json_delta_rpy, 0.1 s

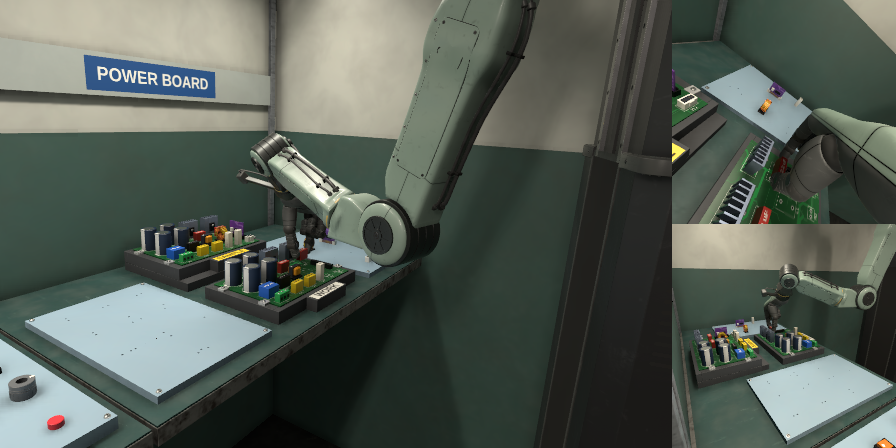R 452 -346 55, -1 0 -100, -31 -95 0, 12, tips 19 35 149, 20 78 150, 8 54 76, -13 52 68. Camera 93 596 370, 27 -93 -24, -96 -29 4

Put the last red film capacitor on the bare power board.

{"arm": {"position": {"x": 0.1, "y": -0.1, "z": -1.0}, "grip": 0.00}}
